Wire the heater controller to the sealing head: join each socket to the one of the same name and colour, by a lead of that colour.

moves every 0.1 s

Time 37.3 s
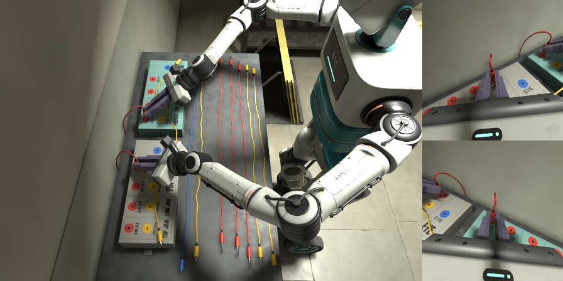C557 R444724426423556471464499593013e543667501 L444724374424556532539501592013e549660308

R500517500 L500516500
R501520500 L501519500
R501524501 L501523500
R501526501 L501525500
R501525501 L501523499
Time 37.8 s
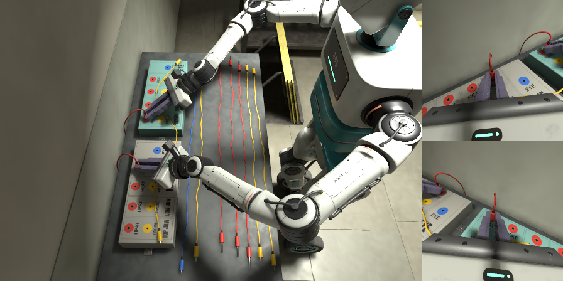C557 R444727426421554470464499593013e544671501 L444727374422554532539501592013e549665308

L502523499
L502522499
R501516501 L501515500
R501510501e497491499 L501509500e495488503
R501508501 L501508500
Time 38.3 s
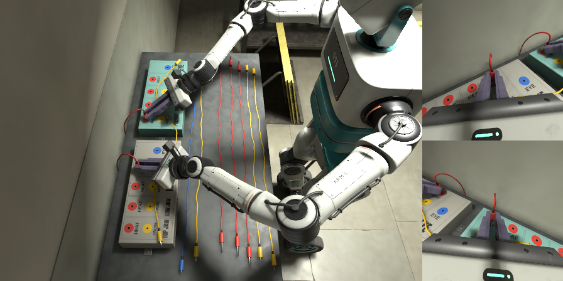C557 R444727426421554470464499593013e544671501 L444727374423554532539501592013e549664308

L501507500
hold
hold
R501503500 L501503500
R500499500 L500499500
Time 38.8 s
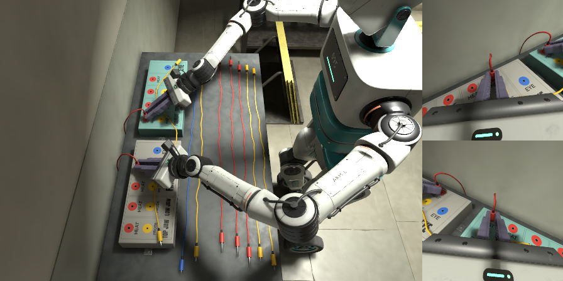C557 R444727426423556470464500593013e543669501 L444727374423556532539501592013e549663308

R500498500 L500498500
hold
hold
R500498500500500500510 L500498500500500500510
R500498500500500500509 L500498500500500500509
hold
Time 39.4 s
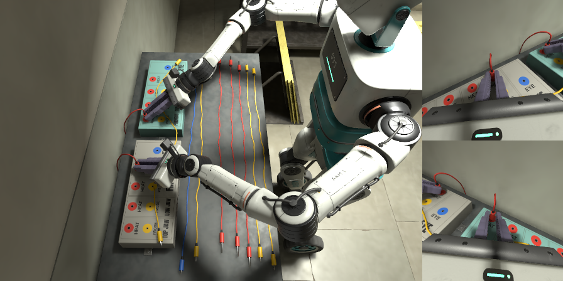C557 R444727426423557471464500593018e543668501 L444727374424557532539500592013e549661308

hold
hold
hold
R504499502500499498500 L504499498499501498500
R510494505502496496500 L510495496498504495500
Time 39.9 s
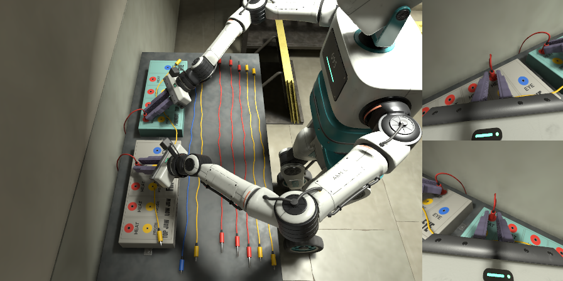C557 R445726426425558470463500593022e543667502 L445726374426559532540500592022e549660308

R515489510503494493500 L516490493497506493500
R520488513504492490500 L520488489495508491500
R523487518506491489500 L522487486494509489500e507466494
R525487524508490488500 L525486484493510488500
R527488528508489487500 L529488483492511486500
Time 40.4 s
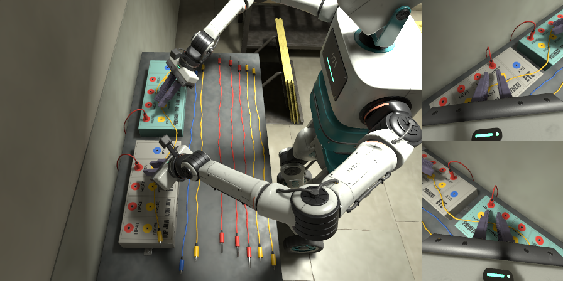C557 R457718436443575466448499585022e546652511 L457719366444575535554501584022e552643304

R529489532509488487500 L529488482491512486500
R529490535509488487500 L529490480491512487500
R528492538510488487500 L529491478490512488500
R528494540511488487500e510488512 L529493477490512488500
R528495541511489488500e509487510 L528495477489511488500
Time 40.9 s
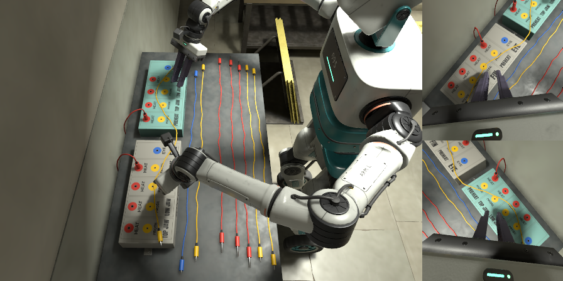C557 R473714456469591471430499572022e553644521 L472714354470591530572501569022e557639299

R527497543512489489500 L528497476488511489500
R527499544512489489500 L528498476488511489500
R528500544513489489500 L528500476487511490500
R528502544513489490500 L527502476487511491500
R528504544514488491500 L528504476487511491500
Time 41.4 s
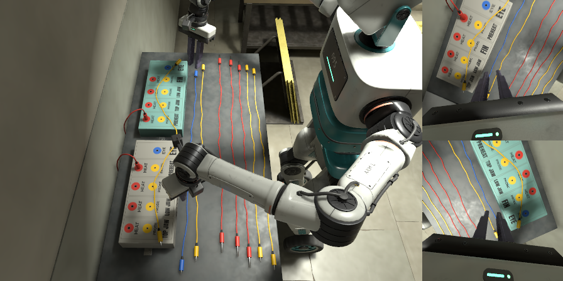C557 R489713480492599488416500555022e558640526 L488713341492599512585501552022e559635299

R528506544514488492500 L528505476486511492500e502491501
R528508543514489492500 L528508476486512492500
R527510542515489493500 L528509476486512493500
R526512539515489494500 L527512477485511494500e502504497
R523513535515489494500 L523513480485511494500e499506499
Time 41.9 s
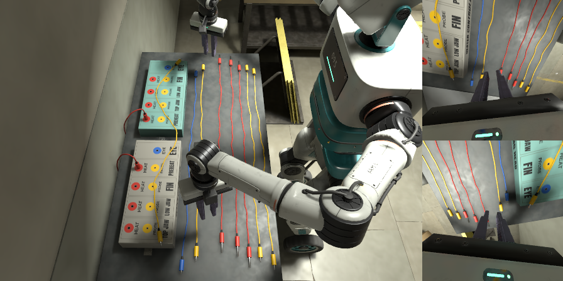C557 R503718500504599512407499537022e563640531 L502717329503599487594501534022e560633298

R520515532515489494500 L520515483485511495500
R517517527515489495500 L517517486485511496500e495505503
R515519522515489497500 L515519488485511496500e492512504
R512521516515489497500e493502494 L512521490485511497500e488512508
R508521512514490497500e489502490 L509522493486510498500e486514510
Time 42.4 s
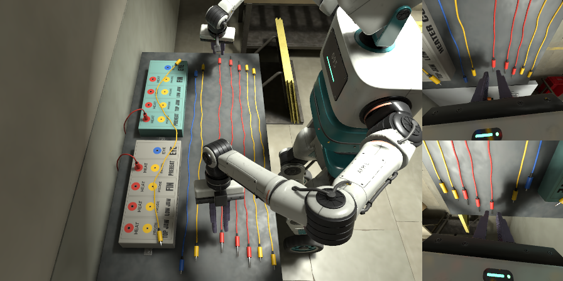C557 R513729514506590543401500514022e563641531 L511729321504590456599501511022e557638300

R505520508513491498500 L505520496488509499500e487516510
R503518504510492499500 L502517498490508499500
R501513501507494500500 L502513499492506499500
R501509501505497500500 L501509500495504500500
R500504500503498500500
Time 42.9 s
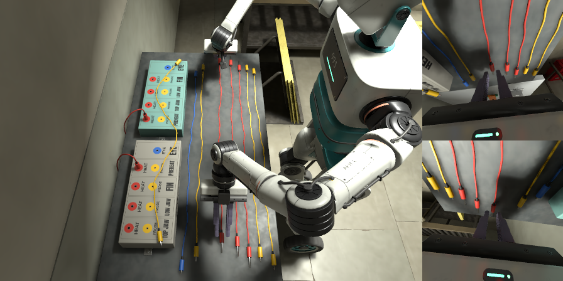C557 R514736516502582557400500503022e557644526 L512736320499582442600500499022e551643305

L500501500
hold
hold
R500505500 L500506501500499500500
R500510500499499500500 L500512501
R500513500 L500514500
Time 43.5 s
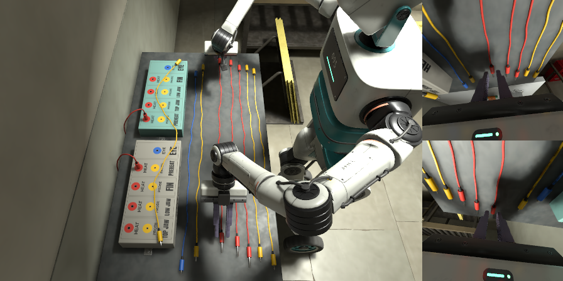C557 R514738516501582557400500501022e557645526 L512739320500582443600500500022e550645306

R500512500e499510500 L500512500
R500509500e499511500 L500509500
R500505500e501508502 L500505500
R500502500e500505500 L500502500
R500501500e500501500
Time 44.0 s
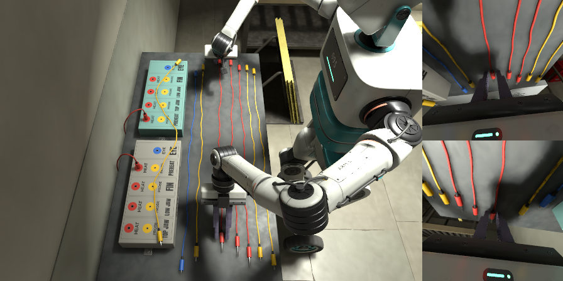C557 R514743516501582557400500501022e557649526 L512743320500582442600500500022e549647307

Re500500500
hold
hold
hold
R500500500500500500478 L500500500500500499478
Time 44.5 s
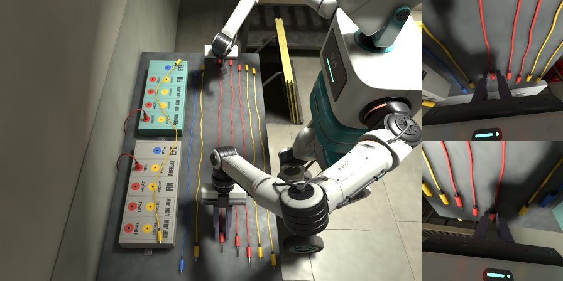C557 R514743516501582557400500501022e557649526 L513743320500582443600500500022e549647307

hold
L500500500500500500500
L500500500
hold
hold
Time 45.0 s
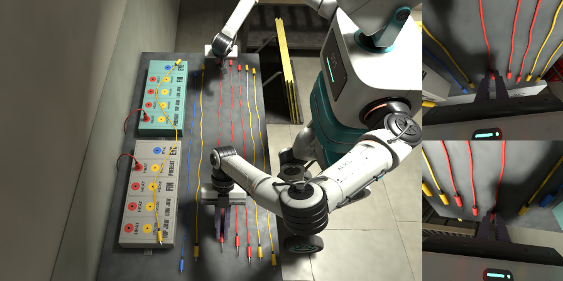C557 R514743516501582557400500501013e557649526 L513743320500582443600500500013e549647307

R500494499498502500500 L499494501502499500500
R499483498495504500500 L499483502505496500500
R498473496492506501500 L498473503508494501500
R496466493490508501500 L496466502511492501500
R493461492487510501500 L493461501513490501500
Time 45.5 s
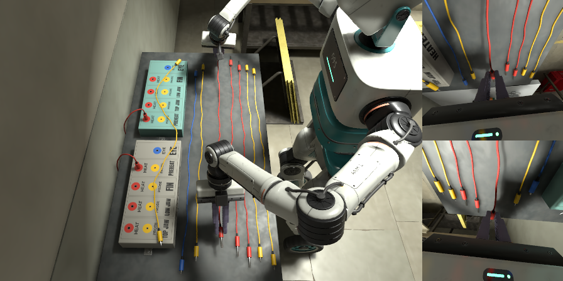C557 R512730514505589544401499512013e561645530 L511730321504589455599500510013e554642301

R489460490486511502500 L489460501514489501500
R487462489486511502500 L486462500514489502500
R485465488485511503500 L485465499514489504500e514489490
R483467488485511504500 L483467498514489504500
R481468488486511505500 L481468497514489505500
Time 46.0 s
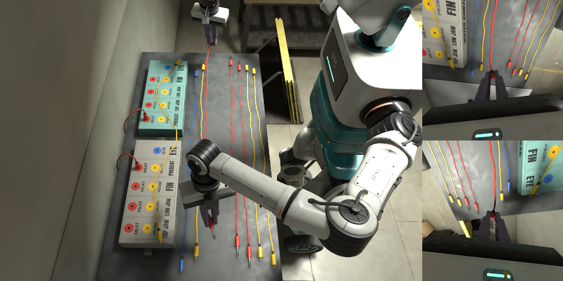C557 R504709508505599516406500533013e566639533 L503709321506598483595500531013e563636295

R480471487486511505500 L480471496514489506500
R479473487486512506500 L478473497514489506500
R478476487487512507500 L477475498513489506500
R477478488487511507500 L476477499513489507500
R476480489487511508500 L475480500513489508500
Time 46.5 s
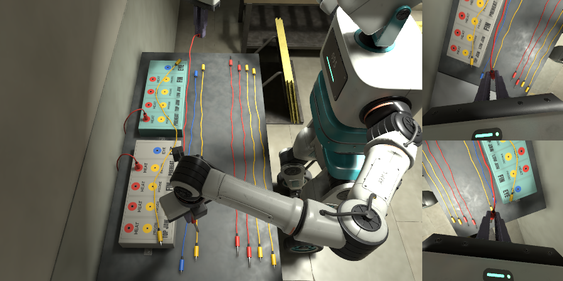C557 R492695501494599490415500553013e566637533 L490695320495599510586500551013e565636293

R475483489487511509500 L474483500512488509500
R474486490488511509500 L474485501512488509500
R473488491488511510500 L472487502512489510500
R472489491488512510500e505502504 L471491503511489510500
R471492492489512511500 L470492504511489511500
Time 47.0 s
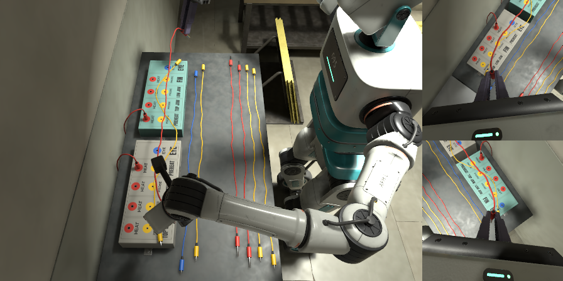C557 R478689496474593473427500569013e567638534 L476689321476593527574500567013e566637292

R469494492490511511500 L469494505511489512500
R469497492490511512500 L469496506510489512500e502504497
R468497491490511513500 L468498506510489512500
R468498490491511513500 L467498506509488513500
R466499485491512513500 L466499505509488513500
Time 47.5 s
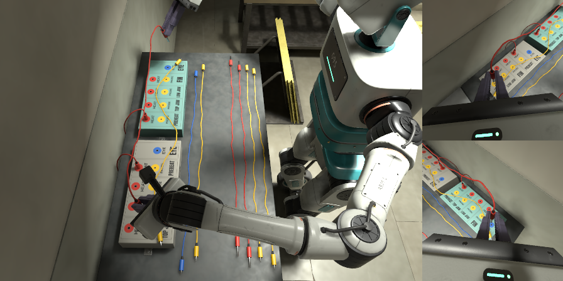C557 R459687491445576465446499584013e568643535 L457686325447577536556500583013e567641291

R464501478492512513500 L464500505508489513500
R464502471493511512500 L464502504507490512500
R466503462494509511500 L466504502506491511500
R472505454496506509500e478497478 L471505499504493509500
R478506450498504506500 L477506497502495506500
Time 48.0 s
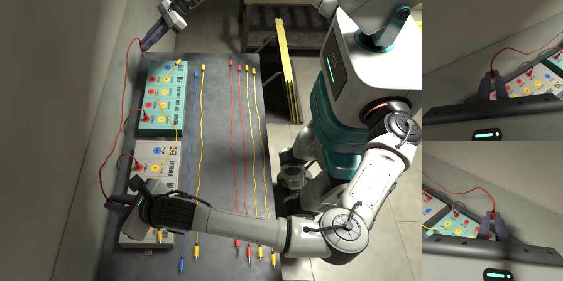C557 R441688471426560468461500592013e559645528 L439688326428561533542500591013e563646293

R486505448499503504500 L486506496501497504500
R494506447499503503500 L494505496501498503500
R508506451499502503500 L508505496501498503500
R526508460 L527508496
R528518473 L530518498
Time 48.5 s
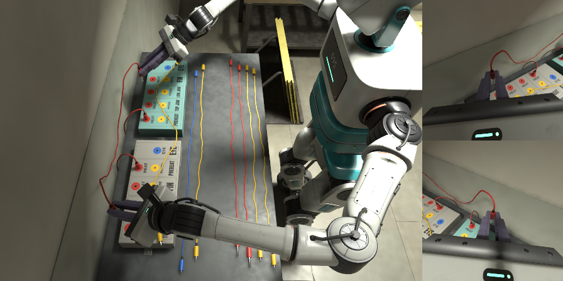C557 R443692447423556470464499593013e550645517 L441692323424557531538501592013e567649290

R516535486 L517535500
R502547494e496524496 L503547501e498513501
R494545498e495523493 L495545500e492513506
R494534500e497519494 L494534499
R495524501e497515494 L495525500
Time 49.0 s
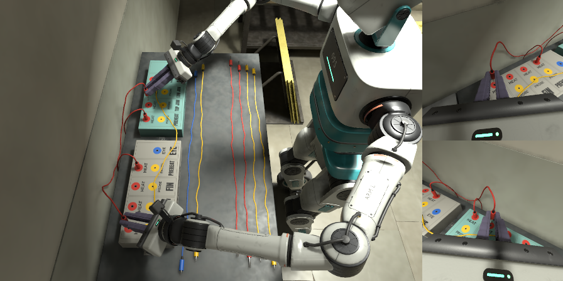C557 R445713443423556470464500593013e548656515 L444712323424557532539500592013e567655289

R497515500e499509497 L496515500
R499506500e499503498 L498506500
R500501500
hold
hold
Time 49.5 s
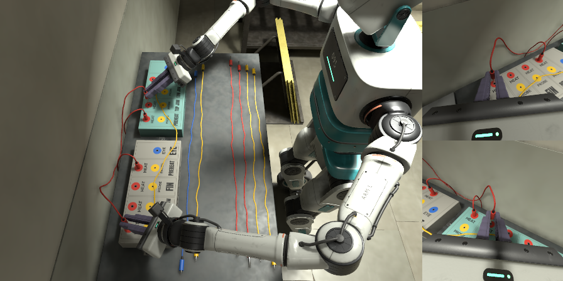C557 R445717443423556470464500593013e548658514 L443716323424557532539500592013e566658291

R500504501 L500504500
R500507501 L500508500501500500500
R499508501 L500509500
R499509500 L500509499
R500510500 L500509499
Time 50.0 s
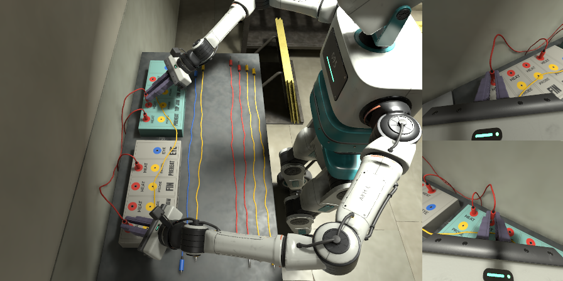C557 R444721443423556470464500593013e548661513 L443721323424557532539500592013e565660291

R500511500 L500511500
R500512500 L500511500
R500512501 L500513500
R500516501500500499500 L500517500
R500517501 L500517500
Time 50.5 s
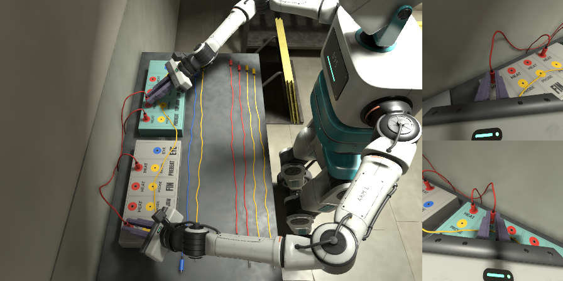C557 R445724443422555470464500593013e548665513 L443724323423555532539500592013e565663292

R501520501 L501520500
R501524501 L501524500
R501527501e498506495 L501528500
R501526501e498505495 L501527500
R501523501e499505496 L502523500
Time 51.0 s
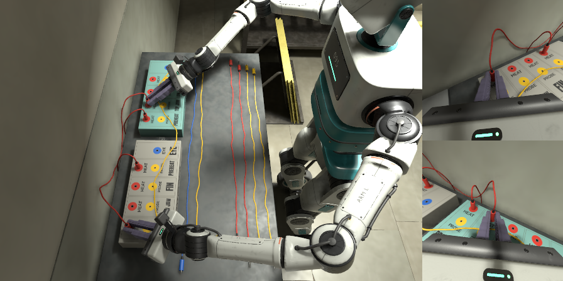C557 R445727443421552469464500593013e549668513 L443727323422553532538500592013e565667292

R501522501e499502497 L502522500
R501516501e498497498 L501516500
R501510501e497493498 L501510500
R501508501e497492498 L501508500
hold
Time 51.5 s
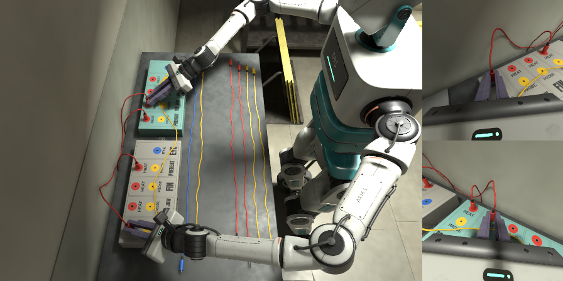C557 R444727443422554469464500593013e549667513 L443727323423555532539500592013e565666292

hold
R500503500 L500503500
R500499500 L500499500
R500498500 L500498500
hold
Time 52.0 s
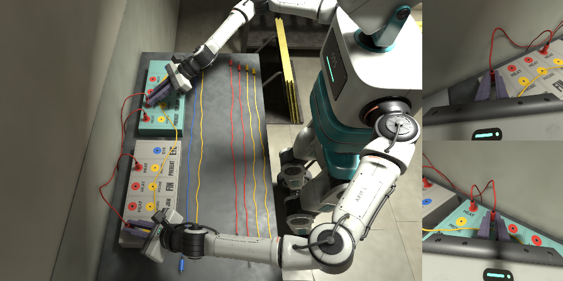C557 R444727443423556470464500593013e548665513 L443727323424557532539500592013e565664292

hold
R500498501500500500510 L500498500500500500510
R500498501500500500509 L500498500500500500509
hold
hold
R501501500
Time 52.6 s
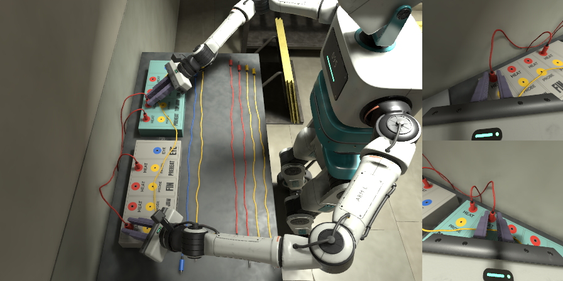C557 R444726443423556470464500593022e548665513 L443726323424557532539500592022e565664292

hold
R504499501501499498500 L504499499499502498500
R510494504502497496500 L510494497498504496500
R516489509503494493500 L517489495497506493500
R523488513505491490500 L522487494495508490500
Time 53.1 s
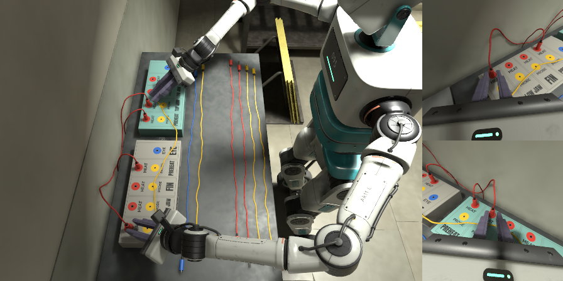C557 R450723446430563468458500591022e549658515 L448723321431564535545500589022e566661290

R527486517506490488500e508454511 L526486493493510488500
R529487521507490487500e510463512 L530486494493511487500
R531487524508489486500 L532487495492511487500
R533490526509488486500 L532489496491511487500
R534490527510487487500 L532490498491511487500
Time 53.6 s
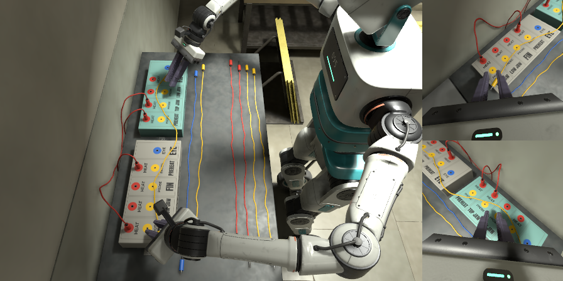C557 R467716458454582466440499580022e555642523 L465716318456583535562500578022e569652288

R534492529510487487500 L533492499490512487500
R534493531510488488500 L533494499489512488500
R534495533511489488500 L533496500489512489500
R534497533512489489500 L534497500489511489500
R533499534513488489500 L534498500489511490500e502489500
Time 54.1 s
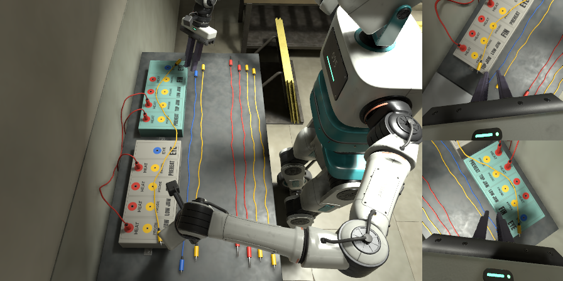C557 R485713475480595477424499565022e562638530 L484713318481596523578500563022e570647288

R534501534513488490500e507491504 L534501500488511490500
R534502534513489490500 L533502500487511490500
R534504533514489491500 L534504501487512491500
R534506534514489492500 L534507500487512492500
R534508533514489492500 L534508500487511493500
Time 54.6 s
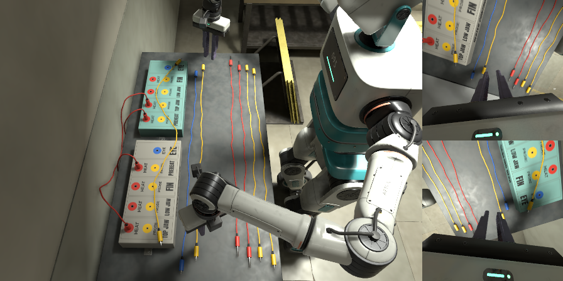C557 R505715493499600499411499546022e567634533 L503715318499600500590501544022e571643287

R533510532514488493500 L533509500486511493500
R531512530515488494500 L531512500486511493500
R528514527515489494500 L528514500486511494500
R524515524515489495500 L525516500486511495500
R520517520515489496500e497507500 L520518500486511496500
